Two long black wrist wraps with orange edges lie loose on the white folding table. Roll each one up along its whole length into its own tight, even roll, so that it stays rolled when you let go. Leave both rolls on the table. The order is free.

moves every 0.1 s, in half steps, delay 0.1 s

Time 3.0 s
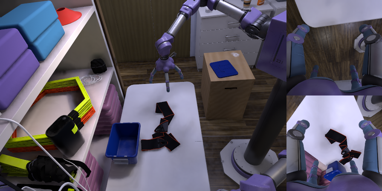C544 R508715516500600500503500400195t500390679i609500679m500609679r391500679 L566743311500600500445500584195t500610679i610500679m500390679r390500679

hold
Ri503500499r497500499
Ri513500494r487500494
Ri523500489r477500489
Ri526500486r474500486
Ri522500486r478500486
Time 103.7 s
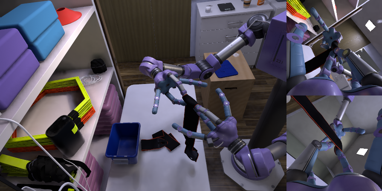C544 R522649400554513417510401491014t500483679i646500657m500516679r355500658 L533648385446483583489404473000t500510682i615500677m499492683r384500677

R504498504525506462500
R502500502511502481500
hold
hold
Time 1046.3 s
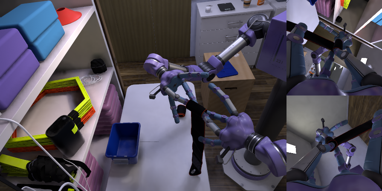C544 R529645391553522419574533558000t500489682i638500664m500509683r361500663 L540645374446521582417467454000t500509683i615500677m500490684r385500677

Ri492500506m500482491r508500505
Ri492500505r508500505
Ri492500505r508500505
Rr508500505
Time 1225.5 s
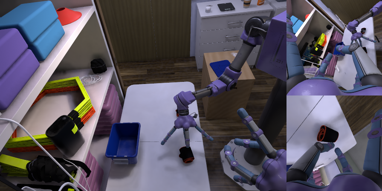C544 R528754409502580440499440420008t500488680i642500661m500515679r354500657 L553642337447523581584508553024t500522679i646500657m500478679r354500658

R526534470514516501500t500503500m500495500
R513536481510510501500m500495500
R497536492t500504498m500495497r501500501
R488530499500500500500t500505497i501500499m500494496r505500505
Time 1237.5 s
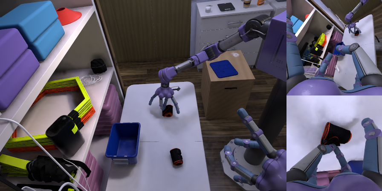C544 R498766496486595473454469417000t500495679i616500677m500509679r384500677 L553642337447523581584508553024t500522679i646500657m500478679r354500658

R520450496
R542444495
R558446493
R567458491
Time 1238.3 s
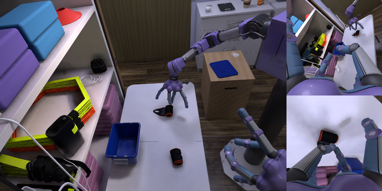C544 R513750494485595473454469417000t500495679i616500677m500509679r385500677 L553642337447523581584508553024t500522679i646500657m500478679r354500658

Ri513500494r487500494
Ri512500494r488500494
R492510503i508500495r492500495
R484526503i505500497
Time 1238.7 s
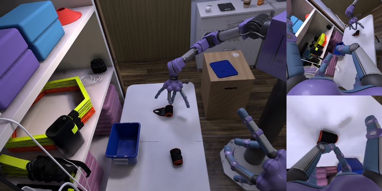C544 R513750494485595473454469417000t500493679i624500673m500509679r376500673 L553642337447523581584508553024t500522679i646500657m500478679r354500658

R496542500i503500498r497500498
R520552494
R524554496
R512548499
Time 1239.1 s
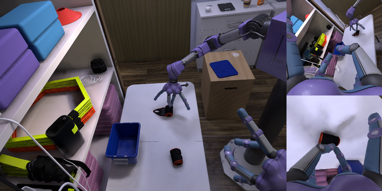C544 R513758494486595473454469417000t500493678i631500669m500509679r369500669 L553642337447523581584508553024t500522679i646500657m500478679r354500658

R498538500m500497498
R490530501
R484516503t500502499
R482502503t500504498i501500499m500495497r499500499
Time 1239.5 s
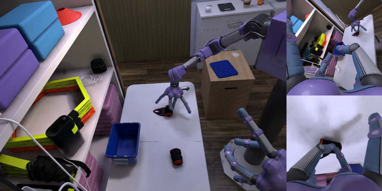C544 R514767494486595473454469417000t500493678i631500669m500510679r369500669 L553642337447523581584508553024t500522679i646500657m500478679r354500658

R476494504t500508497i499500500m500490495r501500501
R470494504t500509495i495500503m500488493r505500503
R464494505t500509495i492500505m500487493r508500505
R464496505i492500505
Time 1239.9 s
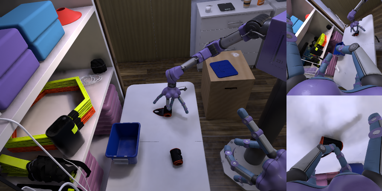C544 R509767494486595473454469417000t500495679i630500669m500509679r369500669 L553642337447523581584508553024t500522679i646500657m500478679r354500658

R464498505i492500504r507500504
R466500507i494500503r506500503
R464500507t500509496i495500502m500487493
R464502505i496500502r504500502
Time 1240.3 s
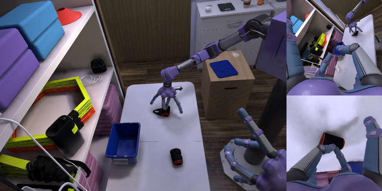C544 R502766496486595473454469417000t500495678i620500675m500509679r378500675 L553642337447523581584508553024t500522679i646500657m500478679r354500658

R464504505r504500501
R466506505t500509495i498500501m500486492
R472506504r503500501
R478506502
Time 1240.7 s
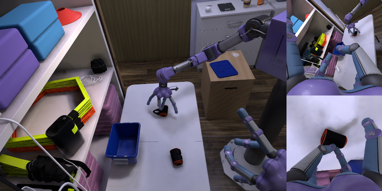C544 R494767497486595473454469417000t500495679i617500677m500510679r384500676 L553642337447523581584508553024t500522679i646500657m500478679r354500658

R484498501i499500500
R486486503
R490470503
R496456500
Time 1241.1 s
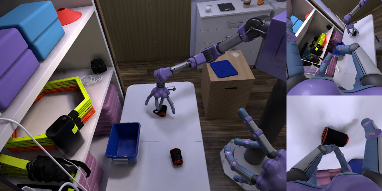C544 R490766497486595473454469417000t500495679i615500677m500510679r385500677 L553642337447523581584508553024t500522679i646500657m500478679r354500658

R516450497
R540454495
R561464491
R571478488t500506496i498500501m500489494r502500501
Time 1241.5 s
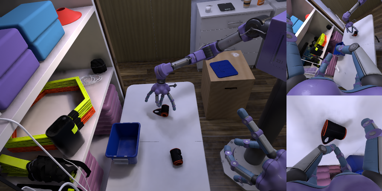C544 R493757497485595473454469417000t500495679i615500677m500510679r385500677 L553642337447523581584508553024t500522679i646500657m500478679r354500658

R554490492t500501498i503500499m500495497r497500499
Ri509500496r491500496
R504500500i512500494r488500494
Ri511500494r489500494
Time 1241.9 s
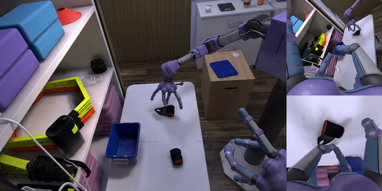C544 R504753495485595473454469417000t500493679i618500676m500509679r382500676 L553642337447523581584508553024t500522679i646500657m500478679r354500658

Ri508500496r492500495
Rt500502498i505500497m500496497r495500497
R502502500500506500500i503500498m500497498r496500498
R510504497502520498500t500496499i507500495m500502499r493500495
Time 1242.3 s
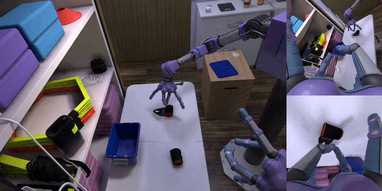C544 R504754495485595473454469417000t500493679i630500670m500509679r371500670 L553642337447523581584508553024t500522679i646500657m500478679r354500658

R518508497504536494500t500488501i513500491m500509500r488500491
R526512496503554492500t500486502i513500490m500512501r486500489
R532516493505568492500t500490501i510500492
R536516493505572490500
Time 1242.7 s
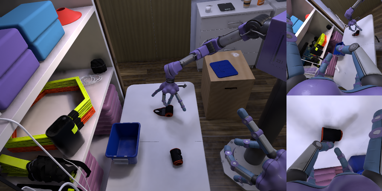C544 R506755495483596477438472427008t500486678i640500663m500513678r362500664 L553642337447523581584508553024t500522679i646500657m500478679r354500658

R534516493505574490500i505500496m500502500
R534516493505574490500i502500498
R534516493507572489500t500501500
R532516493507572489500m500499500
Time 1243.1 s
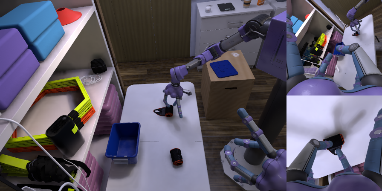C544 R514759494482598492405480475022t500479679i646500658m500521679r354500658 L553642337447523581584508553024t500522679i646500657m500478679r354500658

R526520494505562492500i502500498
R514534497504534496500
R502542500502510498500
R494538500i503500497
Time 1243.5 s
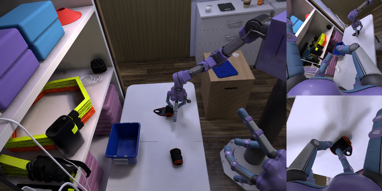C544 R520764493486599502402486515021t500480679i644500660m500520679r354500658 L553642337447523581584508553024t500522679i646500657m500478679r354500658

R488524501
R484508503
R480498504
R472492504
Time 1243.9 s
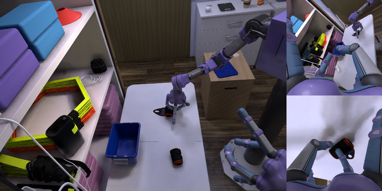C544 R517769494487599503402486515020t500480679i644500660m500520679r354500658 L553642337447523581584508553024t500522679i646500657m500478679r354500658

R466492505
R464494505
R464496507
R464498507
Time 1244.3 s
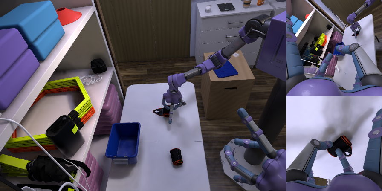C544 R511768495487599502402487515020t500480679i644500660m500520679r354500658 L553642337447523581584508553024t500522679i646500657m500478679r354500658

R464500507
R464502505
R464504505
R464506505
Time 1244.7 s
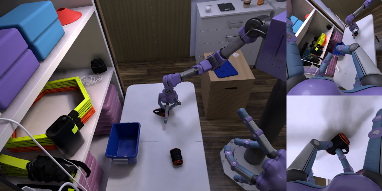C544 R503768496487599502402487515020t500480679i644500660m500520679r354500658 L553642337447523581584508553024t500522679i646500657m500478679r354500658

R464502505
R464496505
R464490505
R464492505
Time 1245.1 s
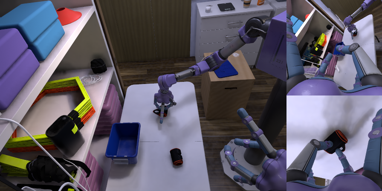C544 R496768497487599502402487515020t500480679i644500660m500520679r354500658 L553642337447523581584508553024t500522679i646500657m500478679r354500658

R464494505
R464494505t500501500
R464496505
R464498505
